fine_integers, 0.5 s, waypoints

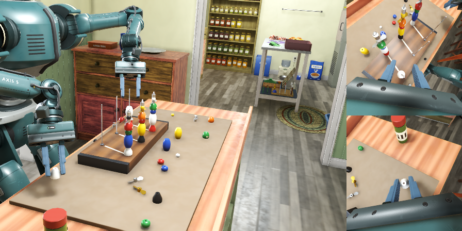R 396 -361 80, 38 -43 -82, -76 -66 0, 24. L 399 93 167, 25 -51 -82, -90 -44 0, 44. Base. Camera 873 -1000 508, -26 91 -33, 95 29 6
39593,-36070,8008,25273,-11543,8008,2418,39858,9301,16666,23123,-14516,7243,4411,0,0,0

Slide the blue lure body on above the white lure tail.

41486,-26345,14891,27140,-8302,8615,22,47496,2326,20583,19910,-17778,6289,4411,-15,-16,-2
